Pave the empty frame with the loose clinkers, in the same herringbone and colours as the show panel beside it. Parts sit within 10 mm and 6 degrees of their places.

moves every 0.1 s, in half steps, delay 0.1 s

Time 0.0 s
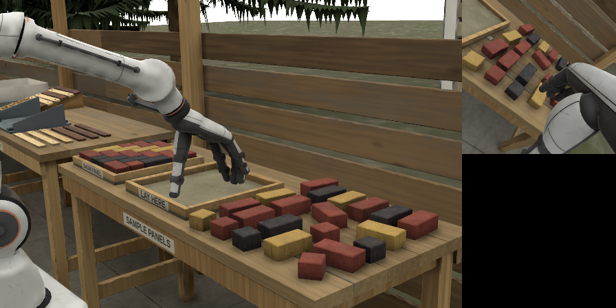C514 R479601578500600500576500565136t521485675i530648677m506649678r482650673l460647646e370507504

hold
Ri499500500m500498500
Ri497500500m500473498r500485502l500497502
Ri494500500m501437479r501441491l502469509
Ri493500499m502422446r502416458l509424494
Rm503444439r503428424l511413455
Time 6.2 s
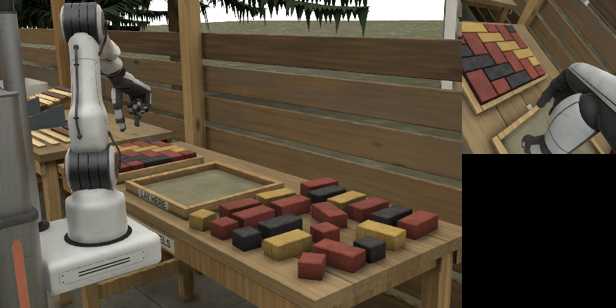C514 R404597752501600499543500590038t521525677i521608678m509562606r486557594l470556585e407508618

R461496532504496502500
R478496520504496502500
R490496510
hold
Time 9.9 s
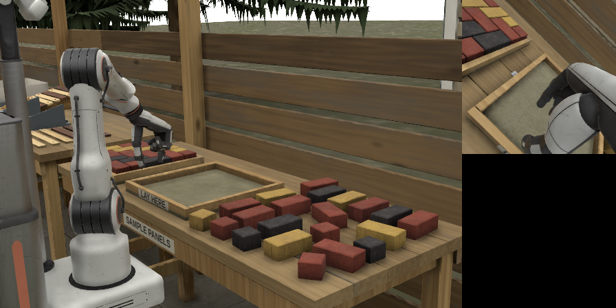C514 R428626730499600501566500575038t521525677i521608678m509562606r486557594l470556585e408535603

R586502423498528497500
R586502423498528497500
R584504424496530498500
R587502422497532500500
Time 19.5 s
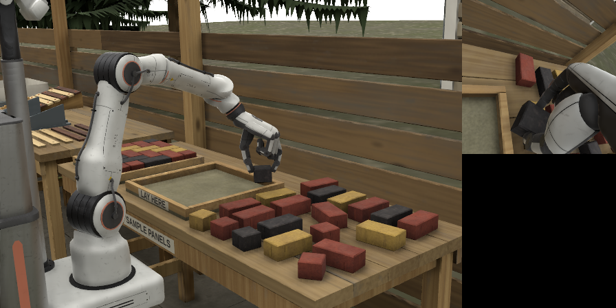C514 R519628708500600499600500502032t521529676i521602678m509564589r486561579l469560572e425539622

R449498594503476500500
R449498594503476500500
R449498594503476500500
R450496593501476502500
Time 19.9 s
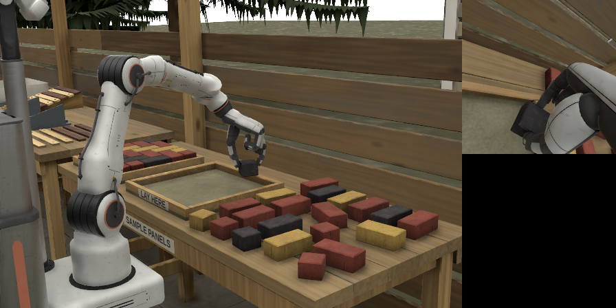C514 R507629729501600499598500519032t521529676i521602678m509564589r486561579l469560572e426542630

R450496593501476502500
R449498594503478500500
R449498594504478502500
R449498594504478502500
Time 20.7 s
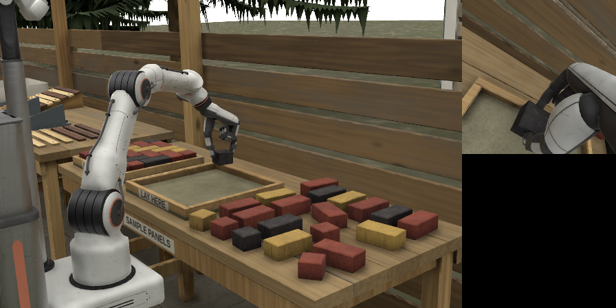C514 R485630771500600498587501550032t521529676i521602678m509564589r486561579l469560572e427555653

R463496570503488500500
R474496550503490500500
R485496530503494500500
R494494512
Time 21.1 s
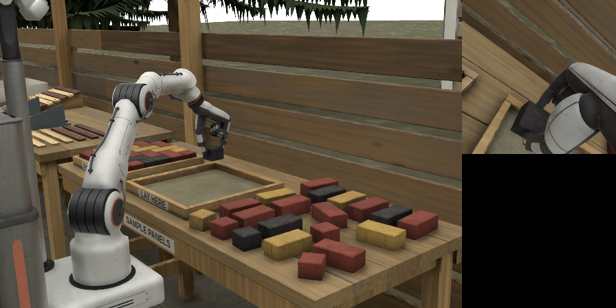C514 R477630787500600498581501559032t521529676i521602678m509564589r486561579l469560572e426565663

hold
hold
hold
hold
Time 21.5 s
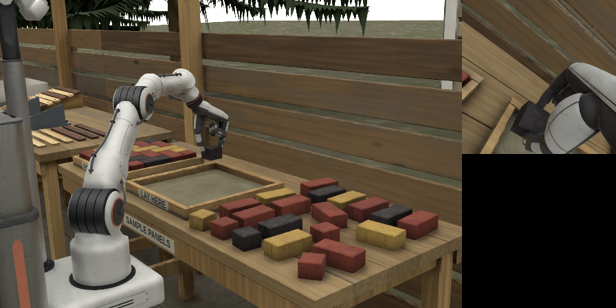C514 R476630789500600499580500559032t521529676i521602678m509564589r486561579l469560572e426566664

hold
R502494496
hold
R501494494
hold
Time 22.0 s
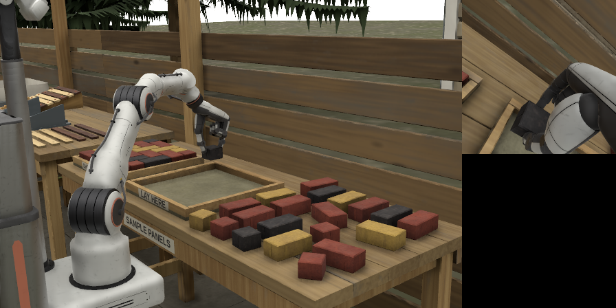C514 R476630789500600500580500559032t521529676i521602678m509564589r486561579l469560572e426566664

hold
R500514497
R502532496
R502544496
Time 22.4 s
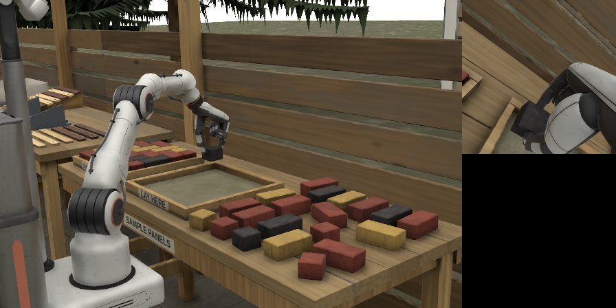C514 R476632788500600500580500559032t521529676i521602678m509564589r486561579l469560572e426566664

R500540497
R500536500
R500530503
R500518503
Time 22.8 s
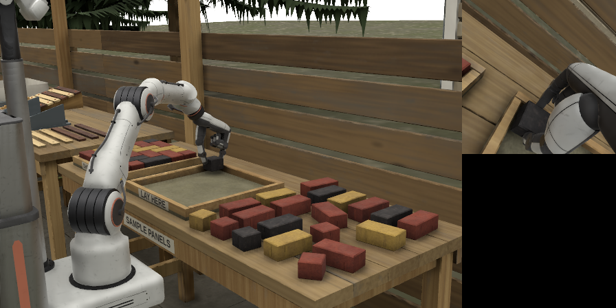C514 R477642789500600499580500559032t521529676i521602678m509564589r486561579l469560572e426566665

R498510501t503530493i503473493
Rt501510499i501491499
Rt500499500i500501500
R500500497i501502500
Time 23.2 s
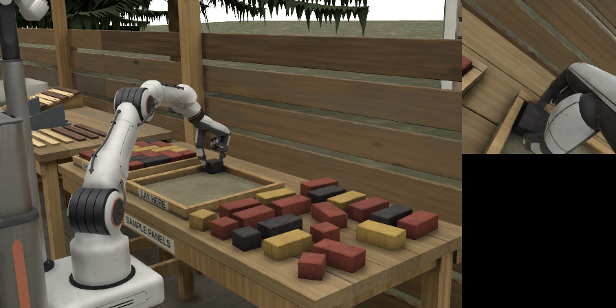C514 R477644789500600500580500559034t522528677i521602678m509564589r486561579l469560572e426567665

Rt500500499i501503500
Rt500499499i500503500
Rt500498499i500504500
Rt500498500i500505500
R500500497
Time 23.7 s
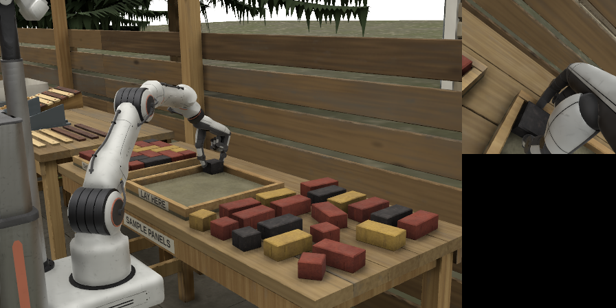C514 R477644789500600500580500559038t521525676i521605677m509564589r486561579l469560572e426568665

Ri500504501
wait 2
R500482497t500499500i500505500m500498507r500497504l501497504
R501460494i500506500m500497510r500496506l500498504
R511436478i500501500m500497511r500499507l500498506
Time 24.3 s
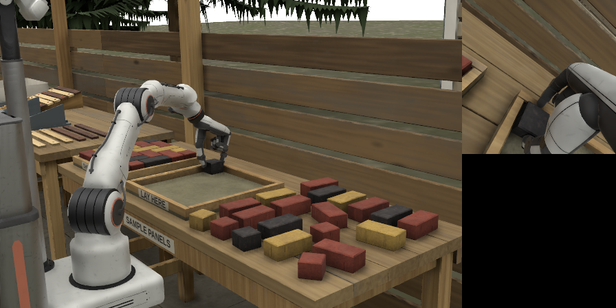C514 R477643789500600500580500559041t521524676i521609678m509564590r486560580l469559573e427568665

R526430457501502502500t500502500i500497500m500500510r500499511l501498509
R545448432501504502500t500505500r500499508
R557476414500506500500t501513499i501490499m500501500r500499503l501499502
R561494406498506501500t500502500i500498500m500500501r500500502l501500502
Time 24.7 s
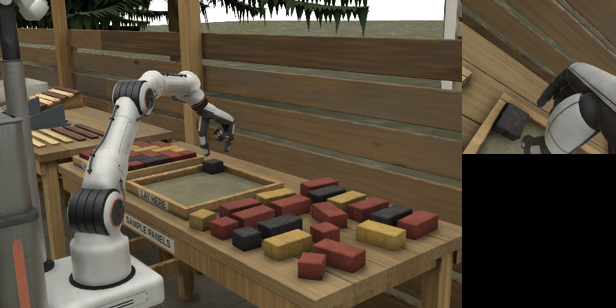C514 R482631781500600501581500558039t522525676i522609678m509562604r486557592l469555583e427560658

R560498407498506501500t500497500
R561500406499506498500
R561500406499508498500
R561498406498508501500
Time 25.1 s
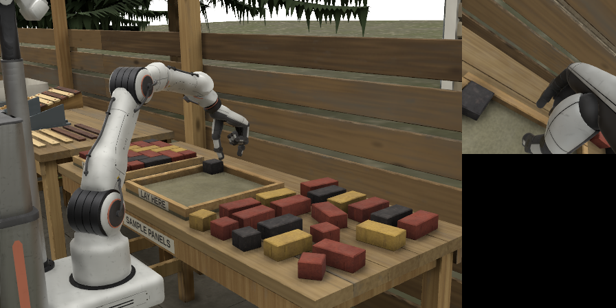C514 R495630761500600501584500555036t522527676i522607678m509561605r486557594l470555585e429550644

R561498406498506501500
R560500407499506498500
R560500407499508498500
R561500406498508501500
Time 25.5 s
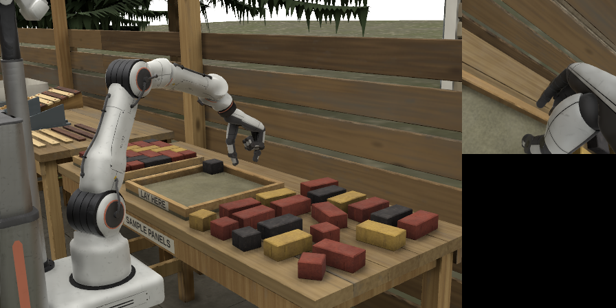C514 R509631741500600501586500550037t522526676i522607678m509561605r486557594l470555585e430544633

R563498405498508501500
R560500407499508498500
R561500406499508498500
R561498406499506498500
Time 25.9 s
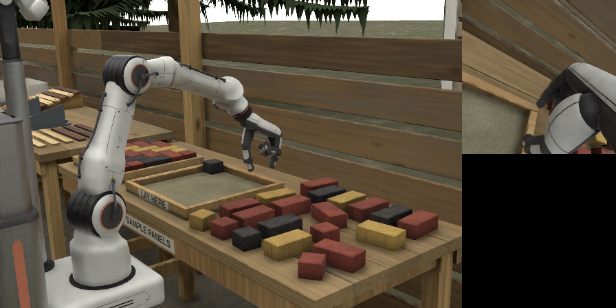C514 R522631721500600501589500545037t522526676i522607678m509561605r486557594l470555585e430541624

R560498407497506500500
R562498403497508500500
R561500406500508500500
R561500406500508500500
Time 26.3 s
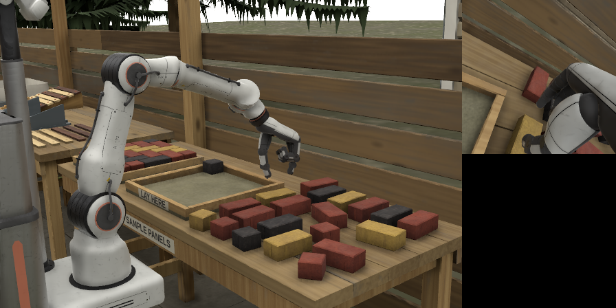C514 R535631701500600500591500541037t522526676i522607678m509561605r486557594l470555585e431540617

R561498409499506498500
R560500407499506498500
R560500407499506498500
R561500409499506498500
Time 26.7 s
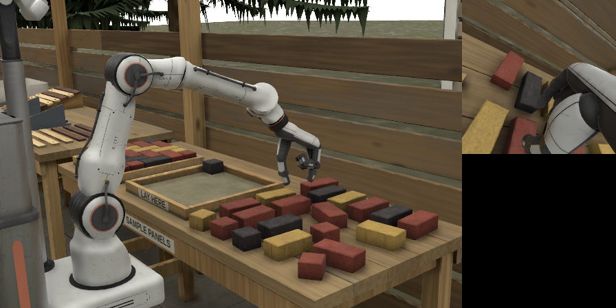C514 R549632680499600501593500536037t522526676i522607678m509561605r486557594l470555585e433539613

R561502409499506498500
R554512416499506498500
R542518431
R530516455499502498500
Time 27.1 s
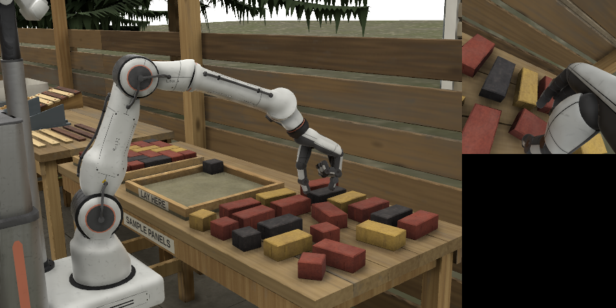C514 R561633661500600501595500532037t522526676i522607678m509561605r486557594l470555585e438541610

R518512470
R505506487
hold
R497498500500502500500
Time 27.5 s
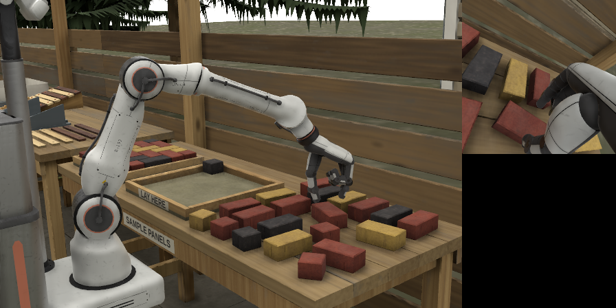C514 R566636654500600500595500531037t522526676i522607678m509561605r486557594l470555585e441542609

hold
hold
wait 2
R498498501
R497500502
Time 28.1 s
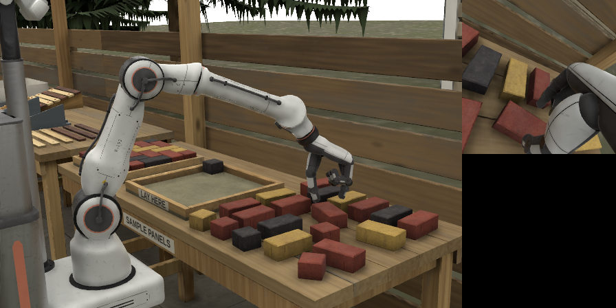C514 R566636654500600500595500531037t522526676i522607678m509561605r486557594l470555585e441542609

hold
hold
hold
R499516498
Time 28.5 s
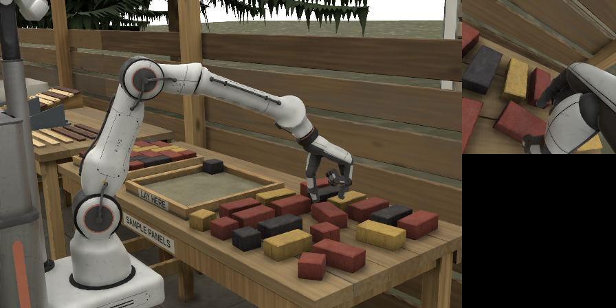C514 R566636654500600500595500531037t522526676i522607678m509561605r486557594l470555585e441542609

R500534497
R500542497
R500536500
R497528500
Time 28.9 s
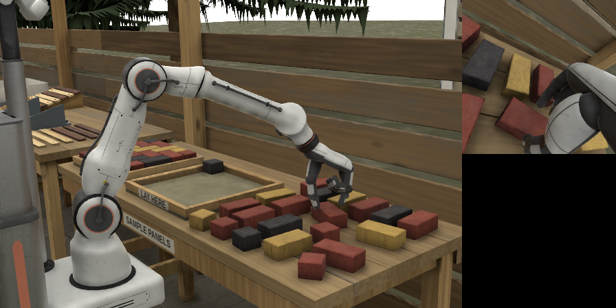C514 R566642654500600500595500531037t522526676i522607678m509561605r486557594l470555585e443542609

R497516500
R499506498
hold
hold
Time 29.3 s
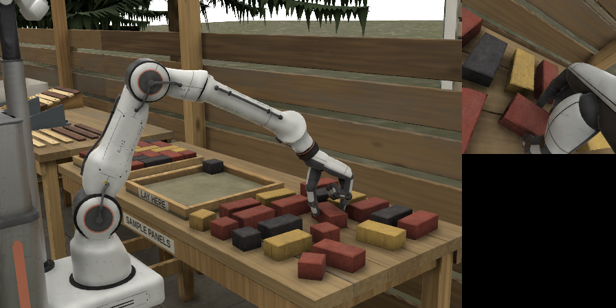C514 R566647654500600500595500531037t522526676i522607678m509561605r486557594l470555585e445543610

Rt500503500i500498500
Rt500508500i500492500
Rt500512500i500488500
Rt500499500i500493500
Rt500512498i501488498m500500499r500500498l500500498
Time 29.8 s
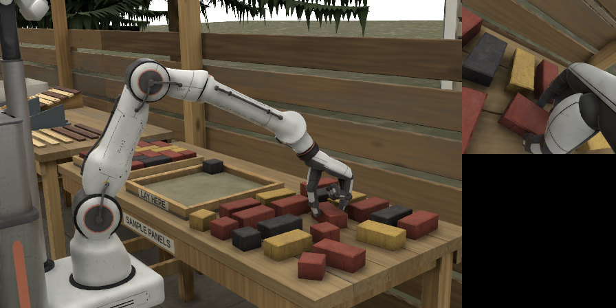C514 R566647654500600500595500531033t522528677i521604678m509561605r486557594l470555585e445543610

Rt502527494i503475493m500500496r500500496l501500496
Rt503539490i505465489m500500495r500500496
Rm500500495r500500496l501501496
Rt503540489i505464489m500500495r500500496l501501496
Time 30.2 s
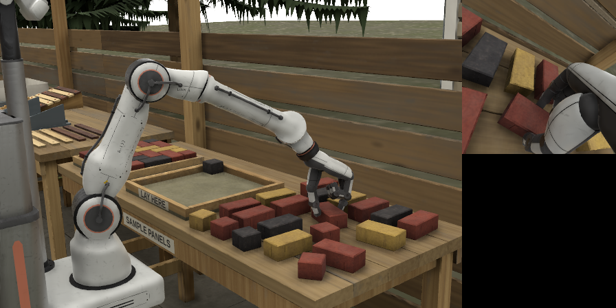C514 R566647654500600500595500530031t522529676i522602678m509562601r486557590l470556581e445543610

Rt503539489m500500496r500500496
Rm500500496r500501496l500501497
R497496500m500500496r500501496l500501497
R497482500
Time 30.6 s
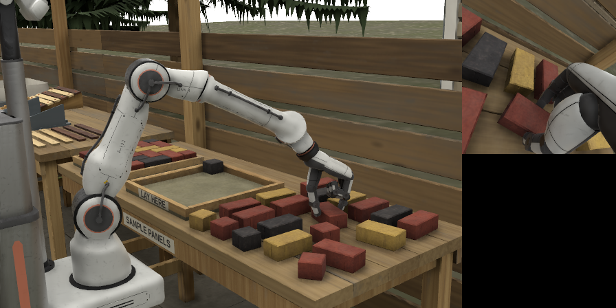C514 R566647654500600500595500530031t522529676i522602678m509562595r486558585l470557577e445543610

R498462501m500500496r499501496l500501497
R500428500
R495402506m500501497r499501497l500501498
R477408530500498500500
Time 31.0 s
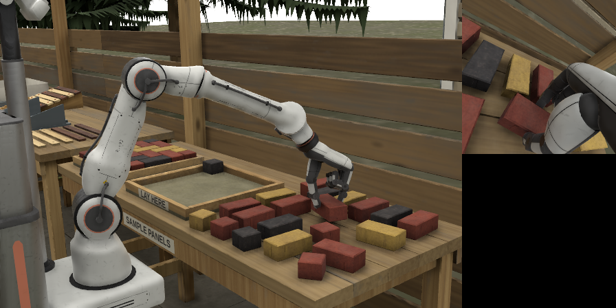C514 R566638654500600500595500530031t522529676i522602678m509562591r486559581l469558574e442542609

R457436561498494501500m500502498r500502498l500501499
R445466582498494501500
R441484587500494500500
R439496587500492500500
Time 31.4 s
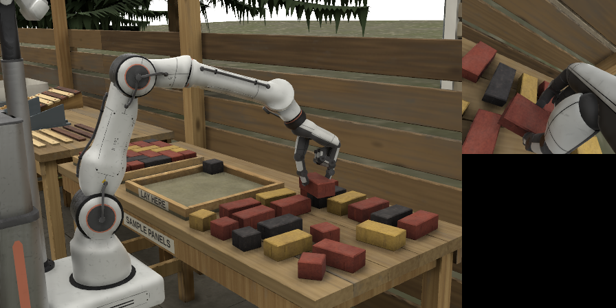C514 R557627668500600500594500534032t521529676i522602678m509564589r486560580l469559572e436540610

R437496588500492500500
R437496588501492502500
R440498588503492500500
R440498588503492500500
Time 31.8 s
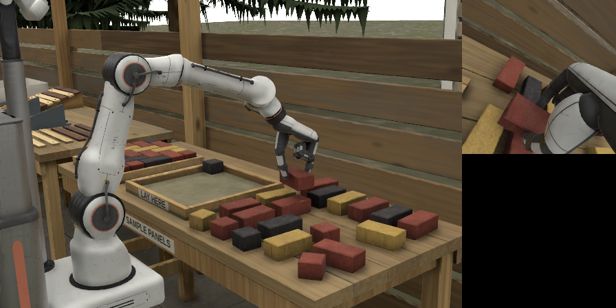C514 R544627687500600499592500539032t521529676i522602678m509564589r486560579l469559572e432539613

R440498588501492502500
R439498587501492502500
R440496588500492500500
R439496587502490499500t505539489r500501500
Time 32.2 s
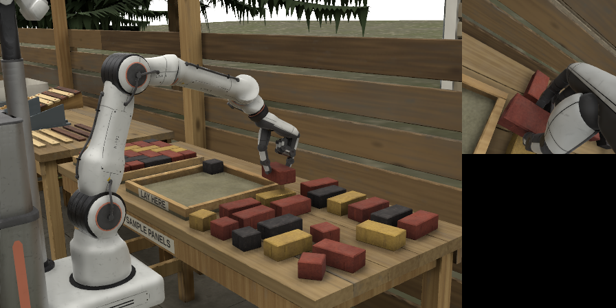C514 R531628707500600499590500544032t521529676i523602678m509564589r486560579l469559572e430540618

R440498588503490500500
R440498588501492502500
R439496587501492502500
R439496587503492500500
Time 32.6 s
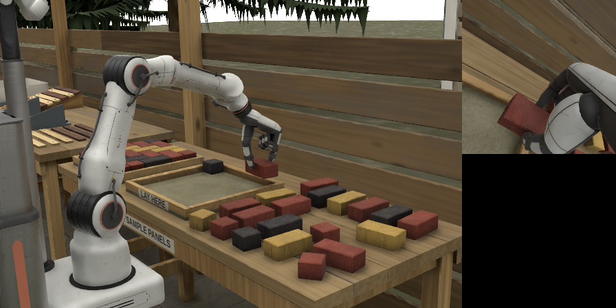C514 R519629727500600499587500550032t522529677i522602678m509564589r486561580l469559572e430541625

R439496587503492500500
R441496587503492500500
R440496588503492500500
R440496586501492502500
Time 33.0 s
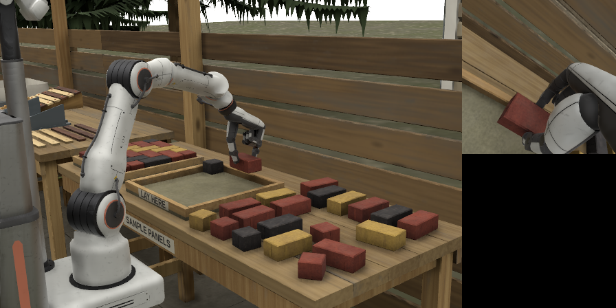C514 R506629747500600499584500555032t522529677i522602678m509564589r486561580l469559572e430545634

R442496584501492502500
R448496575502494499500
R456496562502496499500
R469494543
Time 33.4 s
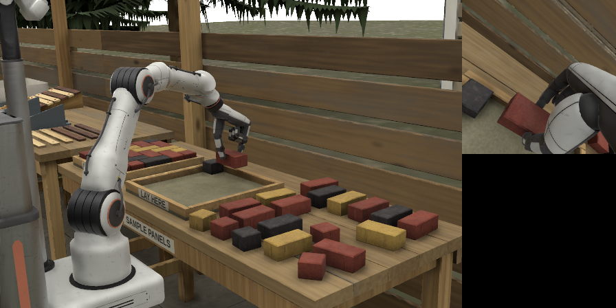C514 R494630765500600499581500559032t522529677i523602678m509564589r486561580l469559572e429551646

R481494528503498500500
hold
R497492500
hold
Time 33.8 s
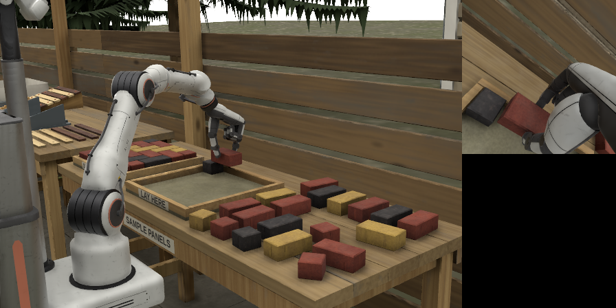C514 R490630771500600499580500560032t523529677i522602678m509564589r486561580l469559572e429554651

hold
hold
hold
R502492496
hold
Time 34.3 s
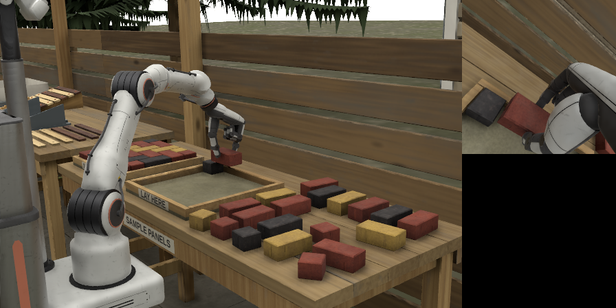C514 R490630771500600500580500560032t523529677i523602678m509564589r486561580l469559572e429554650

R501492494
hold
hold
hold
R499512498
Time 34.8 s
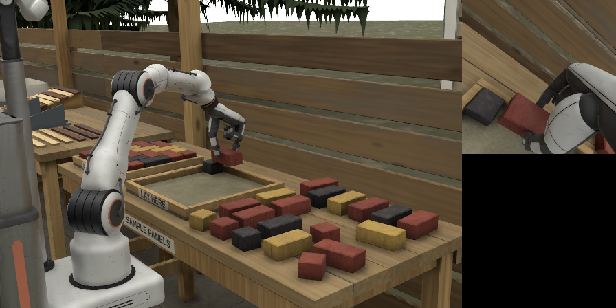C514 R490630770500600500580500560032t523529677i522602678m509564589r486561580l469559572e429554650

R500530497
R500542497500498500500
R500540497
R498534501
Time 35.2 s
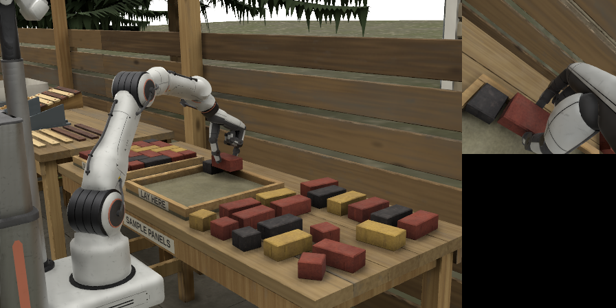C514 R490636770500600499580500560032t523529677i522602678m509564589r486561580l469559572e429555651

R498528504
R499516506
R500508503t503530493i503472493
R499502498t501510498i501491498
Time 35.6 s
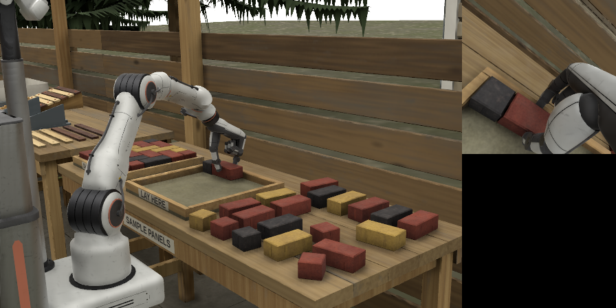C514 R490644771500600500580500560032t523529677i522602678m509564589r486561580l469559572e430556653

Rt500499500i500501500
Ri500502500
Rt500499500i500502500
Rt500499499i500503500
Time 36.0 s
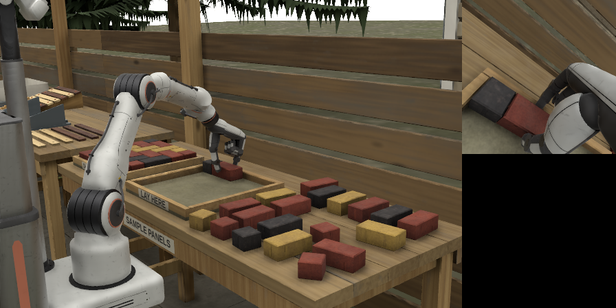C514 R490644772501600500580499560036t523526677i522603678m509564589r486561580l469559572e430556653

Rt500497499i500505500m500499503r500499502l500499502
Rt499498500i499506500m500499508r500498506l500500504
Rt499499500i499506500m500497511r500498505l500499505
Rt499501500m500498510r500498509l501497508
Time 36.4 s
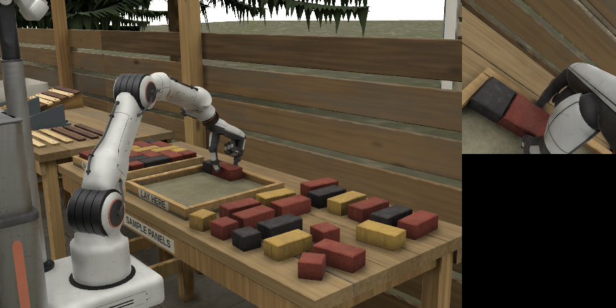C514 R490644772500600500580500560040t522523676i522607678m509563594r486559583l468559575e430556653

Ri499504500m500500508
Rt500501500m500501505r500499507l501499503
Rm500501503r500500503l501500502
R500496497t500499501i500503501m500500502r500500503l501500502
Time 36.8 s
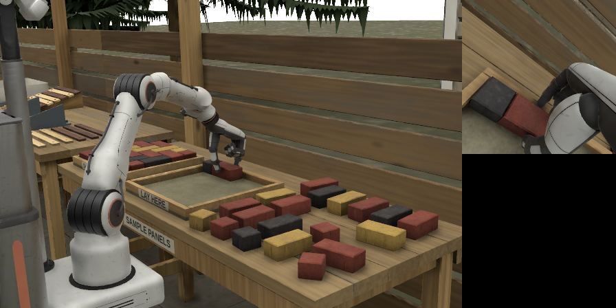C514 R490644772500600500580500560040t522525676i521610678m509562604r486557592l469556582e430556653

R500482497
R502462496l500499502
R514440488500502500500i500497500
R532432475
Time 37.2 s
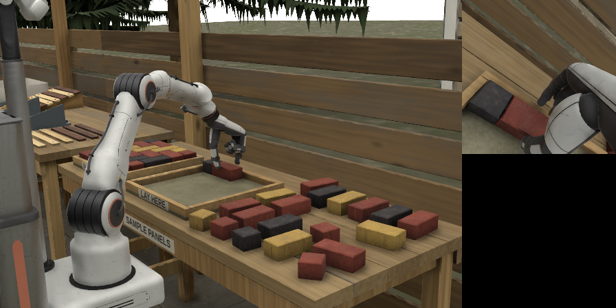C514 R491639771500600500580500560042t521523677i521612679m509562605r486557594l470555584e430556652

R557448460501504502500
R577476449501504502500t500498500i500501500
R585494443500504500500t500492500i500508500
R588498441500504500500t500487500i500513500
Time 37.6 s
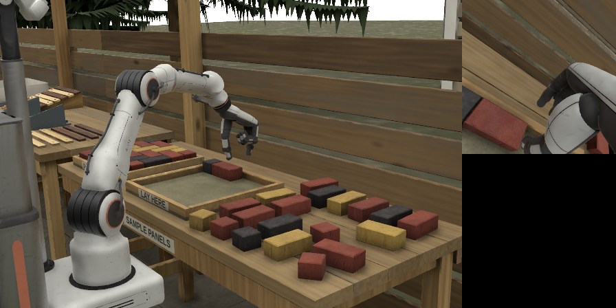C514 R504630763500600500581500558042t521522677i521610678m509562605r486557594l469555585e433553648

R588498441500506500500t500483500i500516500
R588500441500506500500t500482499i500517499
R586500442499506498500t500484499i500515499
R588500441499506498500
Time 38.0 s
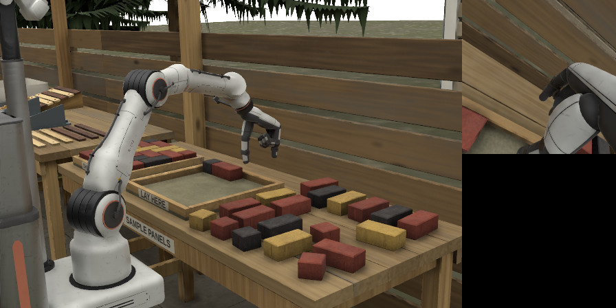C514 R523631750499600500584501555072t521502677i521630678m509562605r486557594l469555585e439553643

R589500443500506500500
R586502442500506500500
R586502442500506497500
R586500442500504497500
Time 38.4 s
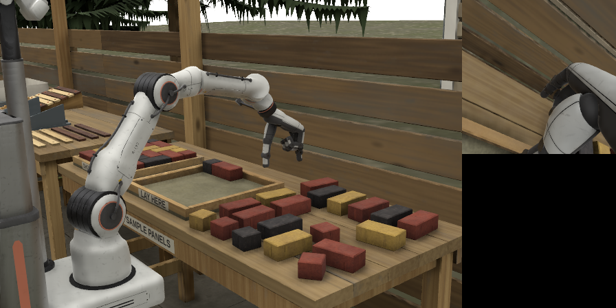C514 R542631738499600500586501551083t521495676i521637678m509562605r486557594l469555585e446555641

R588502441500504500500
R585506443500506500500
R573512451
R559516462500502497500
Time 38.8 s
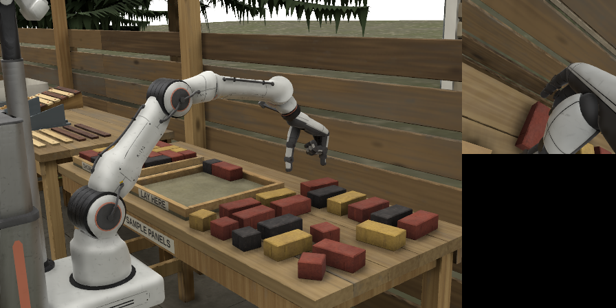C514 R561633726499600500588501548083t521495676i521637678m509562605r486557594l469555585e455559638

R541514471500502497500
R525512480
hold
R503498498
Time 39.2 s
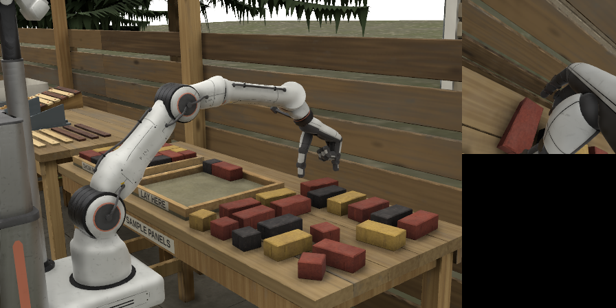C514 R569636720499600500588501547083t521495676i521637678m509562605r486557594l469555585e460562637

hold
R499498498
R499502498
R500518500
R501534502
